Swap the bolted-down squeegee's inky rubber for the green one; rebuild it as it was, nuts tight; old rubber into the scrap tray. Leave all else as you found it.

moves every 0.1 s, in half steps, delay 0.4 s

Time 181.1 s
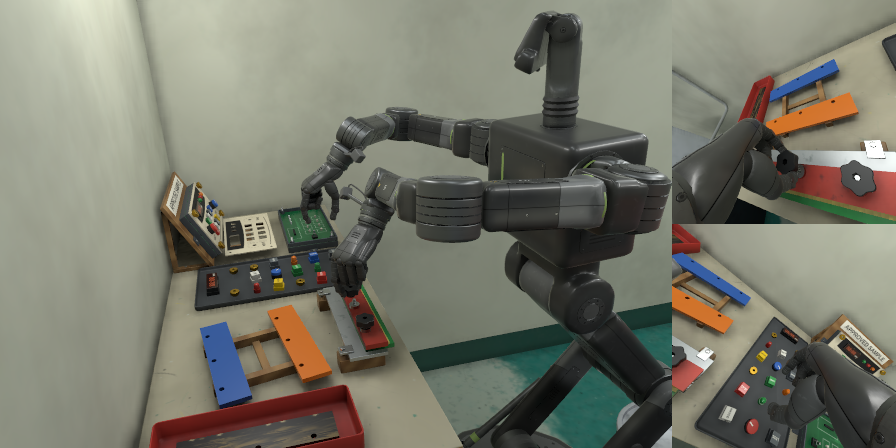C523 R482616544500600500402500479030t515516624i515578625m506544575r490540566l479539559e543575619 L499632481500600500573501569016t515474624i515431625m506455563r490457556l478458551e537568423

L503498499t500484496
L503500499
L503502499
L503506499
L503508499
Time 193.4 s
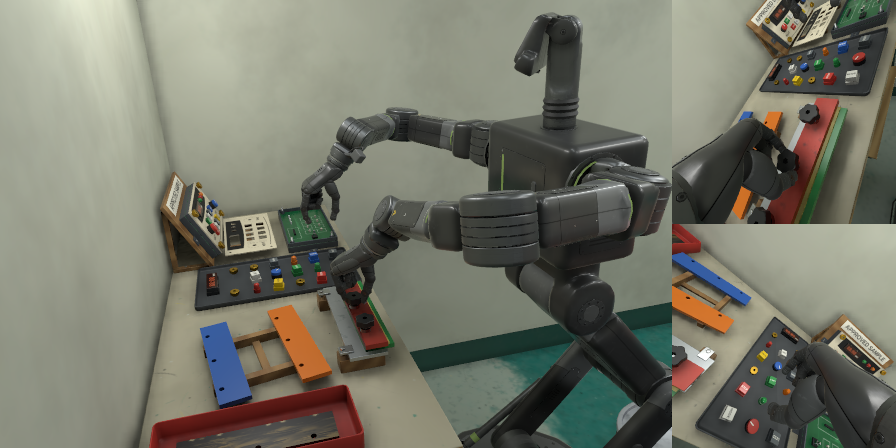C523 R482616543500600500402500479030t515516624i515578625m506544575r490540566l479539559e543575619 L500637481500600499587499451014t516472624i515431625m506455563r490457556l478458551e549565398

Lt498460481
hold
hold
L505496503500518500500
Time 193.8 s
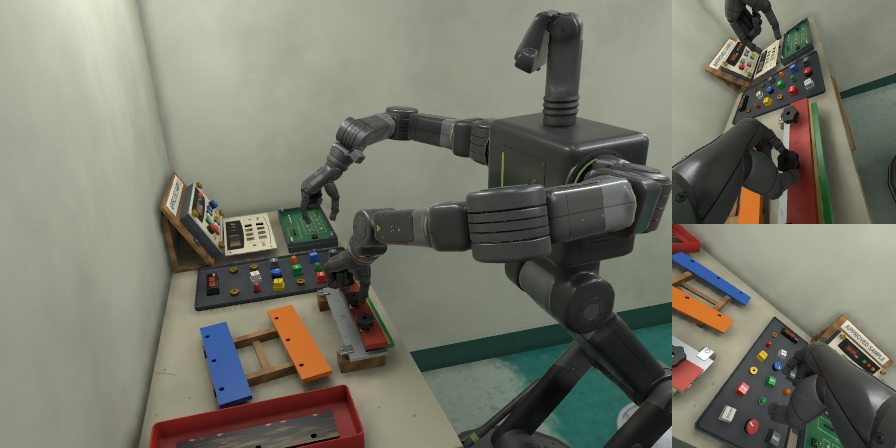C523 R482616544501600500402501479030t515516624i515578625m506544575r490540566l479539559e543575619 L499637480500600500558500418014t520472624i515432625m506455562r490457556l478458551e550564396

L505496503500536500500
L505496503500548500500t496461481i508542478
L505496503500546500500
L505496503500532500500
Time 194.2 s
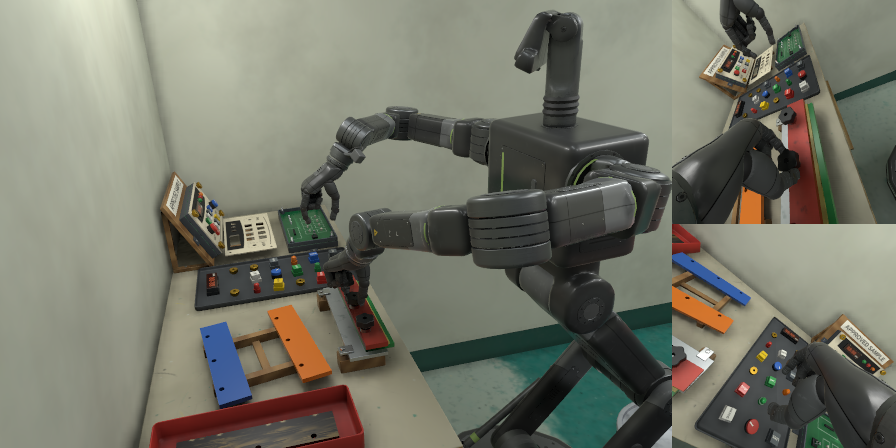C523 R482616544501600500402500479030t515516624i515578625m506544575r490540566l479539559e543575619 L499637480500600500554500416014t521472624i515432625m506455562r490457556l478458551e550565396

hold
L506496501500506500500t494461481
hold
hold
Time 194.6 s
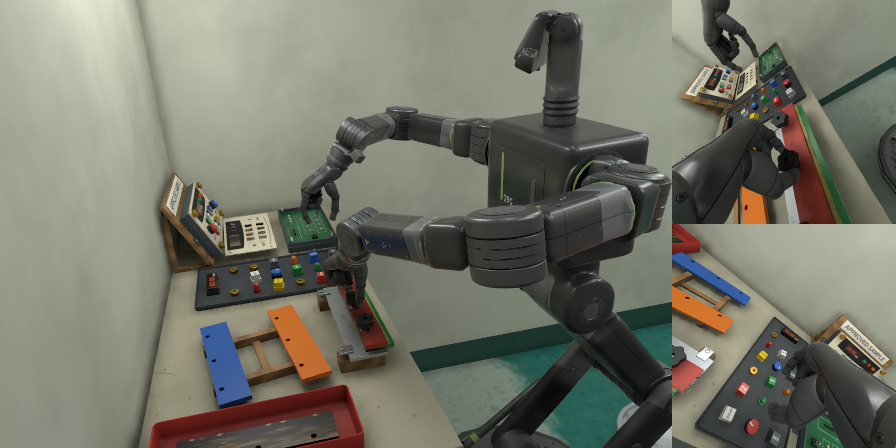C523 R482616544501600500402501479030t515516624i515578625m506544575r490540566l479539559e543575619 L499637480500600500532500405014t521472624i515432625m506455562r490457556l478458551e550572396

L506496501500504500500t496479493i504524492
L506496501500506500500t501500500i500501500
L506496501t500501500i500499500
L506496501498506499500t499501500i500498500
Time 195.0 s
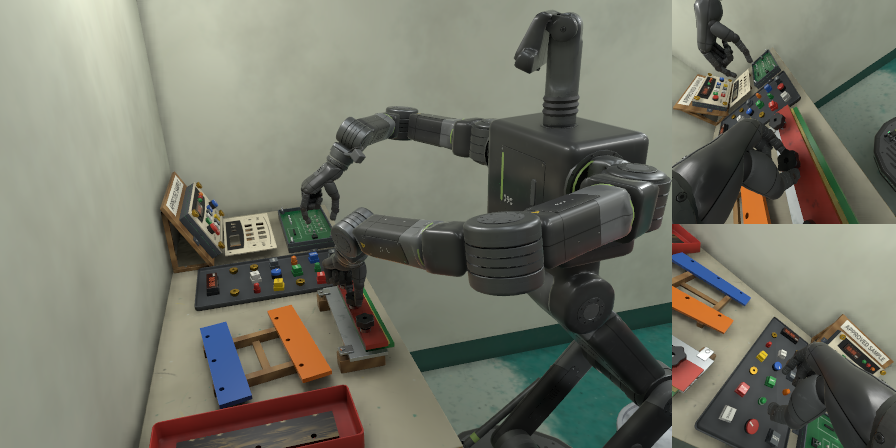C523 R482616544501600500402500479030t515516624i515578625m506544575r490540566l479539559e543575619 L499637481500600500527500404014t521472624i515432625m506455562r490457556l478458551e549574396

Lt499501500i500498500
L503490499t499501500i500498500
L504464497t497510500i500492500m500501504r500502504l501502502e504476497
L505436489500498500500t496515500i501487500m500502507r500501503l500501503e509460491
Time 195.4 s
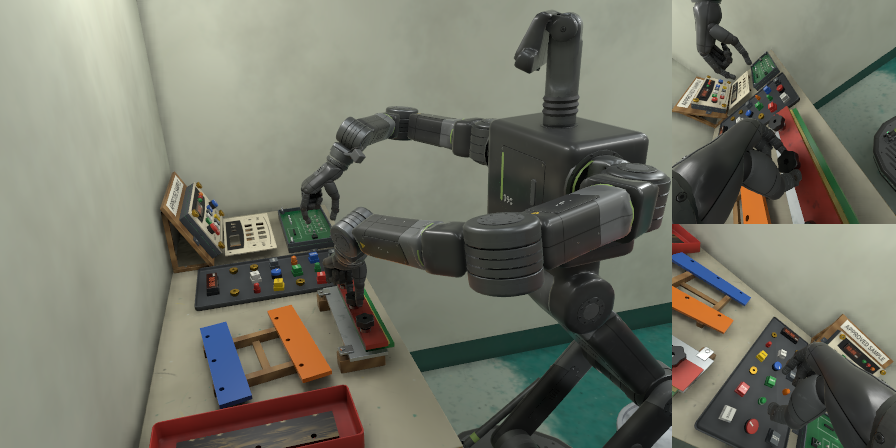C523 R482616544501600500402500479030t515516624i515578625m506544575r490540566l479539559e543575619 L499637481500600501525501403018t522475624i514430625m506455562r490457556l478458551e549574396

L512424466500486500500t496517500i501483500m500502507r500502507l500502505
L522432442500472500500t497512500m500500506r500500504
L528446422500462500500i500495500m500500505r500500504l500500503
L530462417500458500500r500500502l501500502e568458440
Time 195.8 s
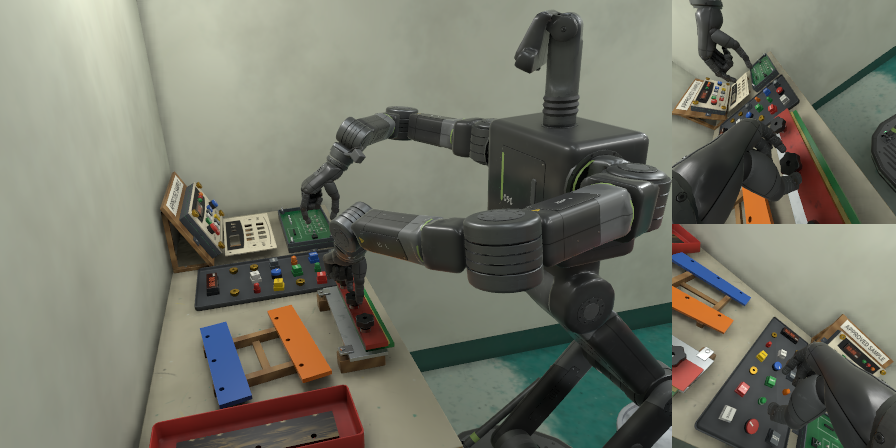C523 R482616544501600500402501479030t515516624i515578625m506544575r490540566l479539559e543575619 L500633481500600500523500403026t519481624i514424625m506456565r490458558l479459552e549573396

L530472417500458500500t499501500i500501500m500500502r500500502e574462441
L531474419500460500500t499500500l500500501e576468446
L531474419501460498500r500501501l500500501
L528474422500460500500r500501501
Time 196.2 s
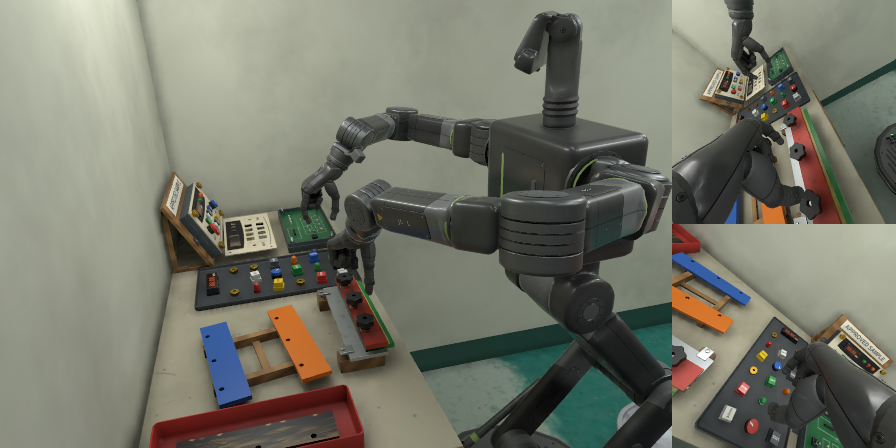C523 R482616544501600500402500479030t515516624i515578625m506544575r490540566l479539559e543575619 L504621470500600500541500409047t516496624i515410625m506457573r490459563l478460557e557564388

L525476432498466499500r500501501
L520482445498472499500l501501501
L512490470
L504496487500494500500
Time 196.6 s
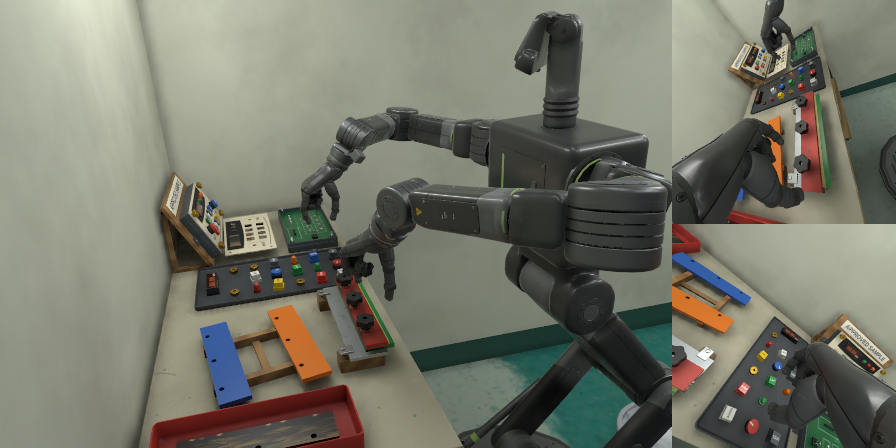C523 R482616544501600500402501479030t515516624i515578625m506544575r490540566l479539559e543575619 L509616454500600501565501424047t515496624i515411625m506457574r490459565l478460559e572558377

hold
L500498500
hold
hold
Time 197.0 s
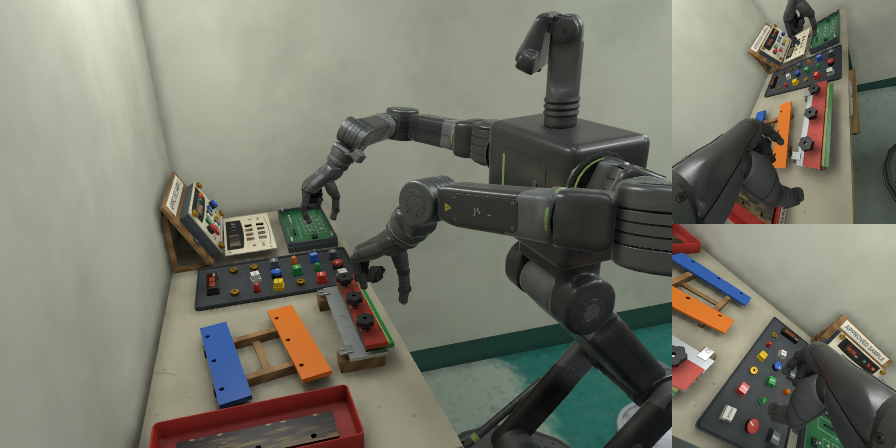C523 R482616544500600500402500479030t515516624i515578625m506544575r490540566l479539559e543575619 L513614445500600500576500435047t515496624i515411625m506457574r490460566l479461560e583557371

hold
hold
hold
hold
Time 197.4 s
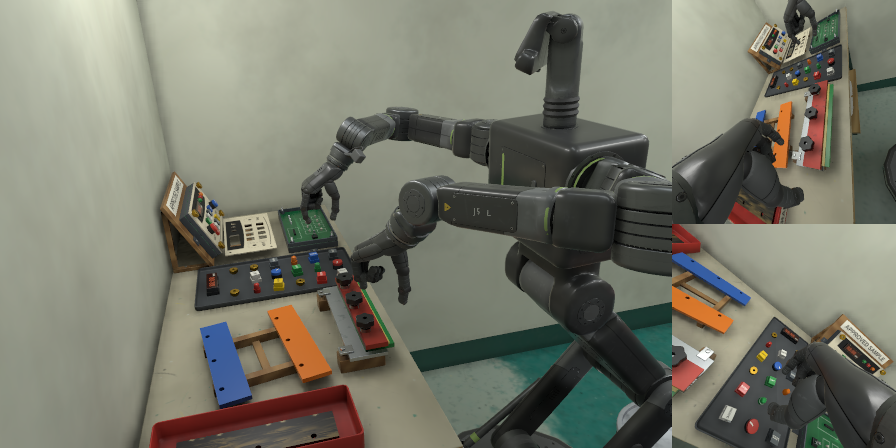C523 R482616544501600500402500479030t515516624i515578625m506544575r490540566l479539559e543575619 L512614445500600500576500435047t515496624i515411625m506457574r490460566l479461560e583557371

hold
hold
hold
hold
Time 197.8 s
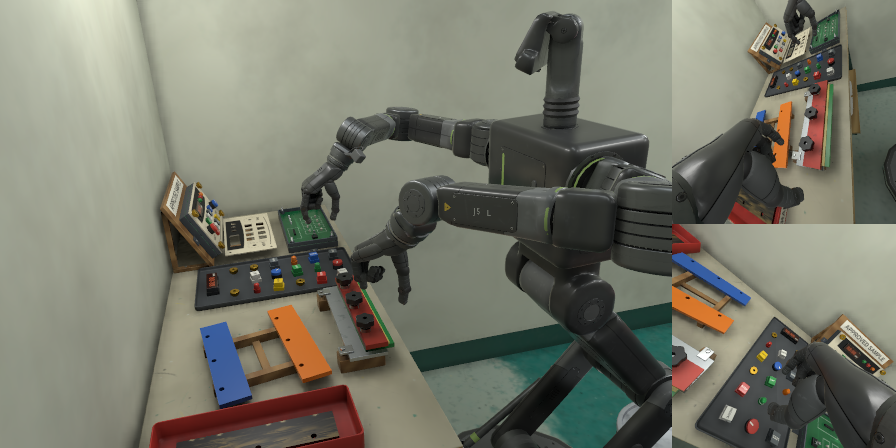C523 R482616544501600500402500479030t515516624i515578625m506544575r490540566l479539559e543575619 L512614445500600500576500435047t515496624i515411625m506457574r490460566l479461560e583557371

done
